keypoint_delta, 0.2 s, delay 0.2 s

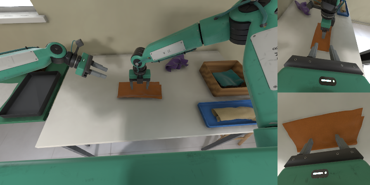R 6 535 444, 0 100 -1, 100 0 3, 79. L -174 411 434, 81 58 5, 6 1 -100, 40. Head -3 53. Camera 573, 0 80 60, 100 0 0

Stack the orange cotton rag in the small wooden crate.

R501528497499500504499499501 L500500500
